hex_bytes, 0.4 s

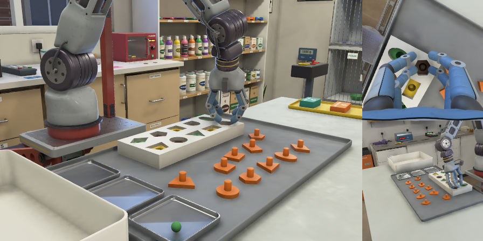R 131 254 978, 8 94 34, 97 0 -22, 23, tips 18 -20 147, 18 19 147, -18 20 146, -18 -19 147. Base. Camera 318, 0 27 96, 100 -1 0

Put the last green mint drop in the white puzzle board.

7837F0780800800800D1C800800800800800800800800800800800800800800800
